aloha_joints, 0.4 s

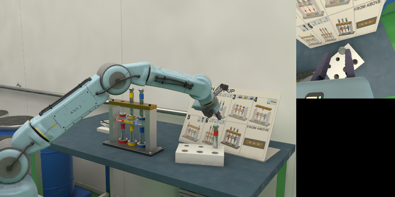R joints 34 49 2 56 18 43 125, 739 -377 183, 70 -8 -71, -13 -99 -1, 38. Torso joints 376. Base. Camera -463 -901 497, 80 58 -18, 59 -81 0
[0.599, 0.852, 0.031, 0.981, 0.315, 0.757, 2.187, 0.53, 0.376, 0.000, 0.000, 0.000]

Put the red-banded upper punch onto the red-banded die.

[0.585, 0.913, 0.024, 0.947, 0.331, 0.722, 2.198, 0.53, 0.376, 0.000, 0.000, 0.000]
